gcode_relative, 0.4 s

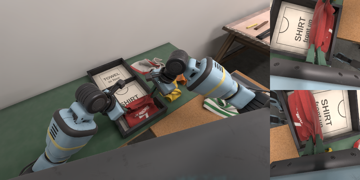R 446 -191 915, 10 30 -95, 94 27 18, 7. L 403 -41 915, 20 -44 -87, -94 -32 -6, 6. Base. Head -15 52. Camera 130 -20 1398, 59 -16 -79, -26 -97 0

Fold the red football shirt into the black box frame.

T1 G91 G1 X39.5 Y12.6 Z-30.8 A-1.9 B5.4 C1.0 S4.4
T2 G91 G1 X39.6 Y13.0 Z-30.4 A1.1 B4.0 C-1.0 S7.3
